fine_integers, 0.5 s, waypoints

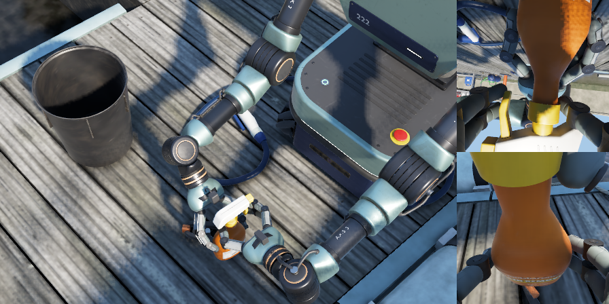R 592 -27 142, 10 77 -63, 99 -13 0, 73, tips 0 -47 145, 12 44 146, -12 44 146. L 580 -16 237, -17 -91 -38, 99 -16 -6, 56, tips 0 35 145, 12 -36 146, -12 -40 146. Camera 980 348 1388, -38 -37 -85, -71 71 1
59196,-2668,14173,-18198,-15883,-8659,7300,0,-4659,14539,1152,4350,14641,-1151,4351,14644,57981,-1550,23684,16109,14317,-11453,5638,0,3545,14523,1151,-3611,14638,-1152,-3997,14644

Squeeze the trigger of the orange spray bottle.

59201,-2705,14294,-18194,-15881,-8668,5804,0,-2492,14247,1151,2723,14532,-1152,2580,14439,57969,-1555,23717,16109,14312,-11454,2532,0,1177,13890,1151,-1465,14248,-1152,-1858,14317
